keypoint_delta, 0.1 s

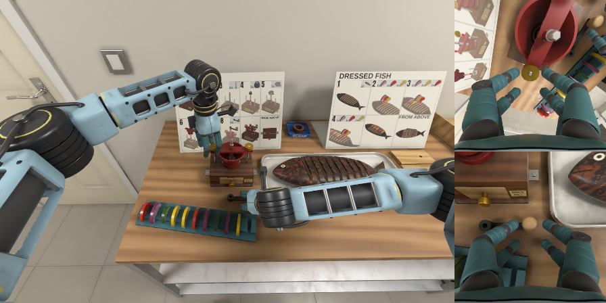R 94 521 292, 0 84 54, 100 0 1, 36, tips 19 -26 131, 19 26 131, -19 26 131, -19 -25 131. L -59 408 413, -1 100 -1, 40 0 -92, 33, tips 19 25 131, 19 -24 131, -19 -24 131, -19 25 131. Base. Head 0 46. Camera 554, 0 72 69, 100 0 0

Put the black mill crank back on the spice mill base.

R500503501499499500499500500t500499500i500500500m500499500r500500500 L500502500503500496498500504i500500500m500500500r500500500 B500500500
